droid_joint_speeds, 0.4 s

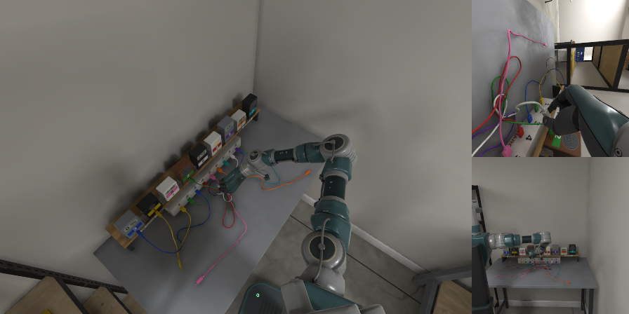R joints 68 90 -104 94 -13 34 16, 461 -400 142, 71 1 -71, -1 100 1, 0, tips 17 38 124, 15 61 126, 7 45 63, -10 43 56, -22 42 51. Torso joints 812. Base. Camera 218 24 1119, 21 -51 -83, -92 -39 0

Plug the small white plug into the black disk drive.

[0.03, -0.33, 0.09, -0.44, 0.09, -0.30, 0.35, 1.00, 0.003, 0.021, -0.010, 0.005, -0.022, -0.010, 0.000, 0.000, 0.000, 0.000, 0.000, 0.000, 0.000, 0.000, 0.000, 0.000, 0.000, 0.000, 0.000]
